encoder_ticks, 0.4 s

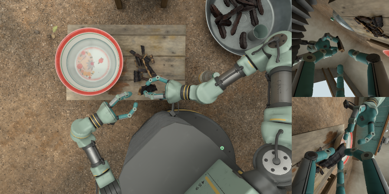R joints 46 59 -106 126 129 44 -65, 394 -138 434, 66 59 -47, 64 -13 75, 32, tips 0 -25 147, 18 10 145, -23 14 147. L joints 22 7 -22 73 -117 100 32, 424 -60 442, -20 -96 -18, 52 5 -85, 48, tips 0 32 147, 28 -16 146, -27 -16 146. Torso joints 9. Camera 400 -116 1358, -2 1 -100, -71 -71 1
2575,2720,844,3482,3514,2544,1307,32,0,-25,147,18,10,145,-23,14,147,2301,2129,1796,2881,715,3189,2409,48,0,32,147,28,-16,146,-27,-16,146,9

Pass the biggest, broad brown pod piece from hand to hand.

2575,2720,844,3482,3514,2544,1307,17,0,-21,145,18,10,145,-19,8,145,2296,2088,1779,2868,699,3151,2423,44,0,28,147,25,-14,146,-24,-14,146,9
